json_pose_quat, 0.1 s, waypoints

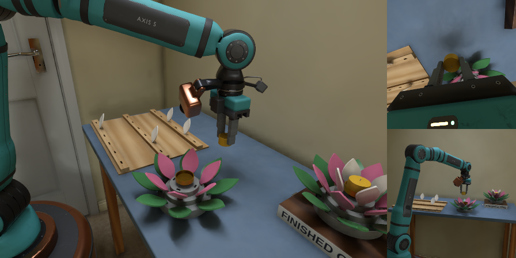R 616 -409 127, 1 0 -100, -17 -99 0, 37. Camera 204 -792 406, 56 71 -42, 79 -61 2
{"arm": {"position": [0.616, -0.409, 0.127], "rotation": [0.002, -0.996, 0.086, -0.004], "gripper": 0.037}}

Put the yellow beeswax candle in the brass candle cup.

{"arm": {"position": [0.561, -0.415, 0.133], "rotation": [-0.001, -0.996, 0.090, -0.001], "gripper": 0.034}}
